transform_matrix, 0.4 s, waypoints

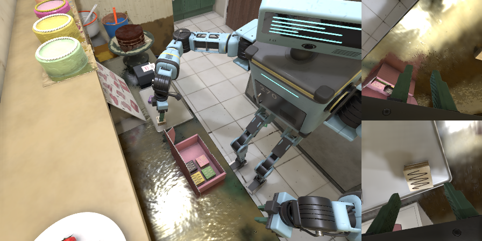R 528 -360 900, 18 -8 -98, 34 94 -1, 70. L 508 274 970, 16 -34 -93, 90 43 0, 30. Base. Camera 773 259 1682, -31 -52 -79, -82 57 -6
right matrix: -0.921 0.345 0.181 0.528 0.337 0.939 -0.075 -0.360 -0.195 -0.008 -0.981 0.900; gripper: 0.070
left matrix: -0.398 0.903 0.165 0.508 0.836 0.431 -0.341 0.274 -0.378 0.002 -0.926 0.970; gripper: 0.030
base: 0.000 0.000 0.000

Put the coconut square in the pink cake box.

right matrix: -0.920 0.345 0.187 0.528 0.337 0.939 -0.075 -0.360 -0.201 -0.006 -0.980 0.892
left matrix: -0.399 0.902 0.164 0.508 0.835 0.432 -0.342 0.274 -0.379 0.000 -0.925 0.970
